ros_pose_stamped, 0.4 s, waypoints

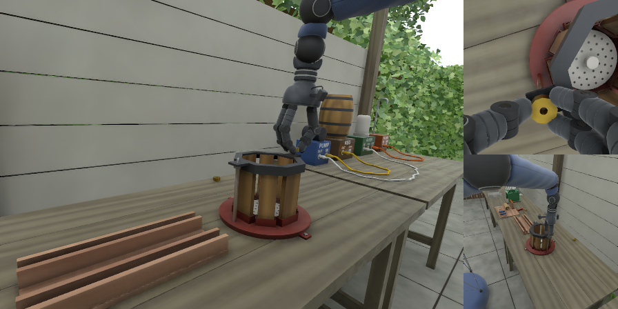R 428 -762 190, 3 2 -100, 81 59 4, 15, tips 0 -20 176, 15 18 177, -15 18 178. Base. Camera 409 -43 297, 27 -94 -20, -96 -29 6
pose: {position: {x: 0.4283, y: -0.7624, z: 0.1896}, orientation: {x: 0.452, y: 0.892, z: 0.016, w: 0.008}}
gripper: {position: 0.0151}
thumb: {thumb_x: 0.0000, thumb_y: -0.0195, thumb_z: 0.1760}
index: {index_x: 0.0152, index_y: 0.0180, index_z: 0.1774}
middle: {middle_x: -0.0152, middle_y: 0.0182, middle_z: 0.1776}
base: {forward: 0.0000, left: 0.0000, turn_left: 0.000}

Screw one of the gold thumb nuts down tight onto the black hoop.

pose: {position: {x: 0.4286, y: -0.7612, z: 0.1889}, orientation: {x: 0.750, y: 0.661, z: 0.015, w: 0.016}}
gripper: {position: 0.0001}
thumb: {thumb_x: 0.0000, thumb_y: 0.0068, thumb_z: 0.1638}
index: {index_x: 0.0152, index_y: -0.0021, index_z: 0.1689}
middle: {middle_x: -0.0152, middle_y: -0.0054, middle_z: 0.1669}
base: {forward: 0.0001, left: 0.0000, turn_left: 0.000}
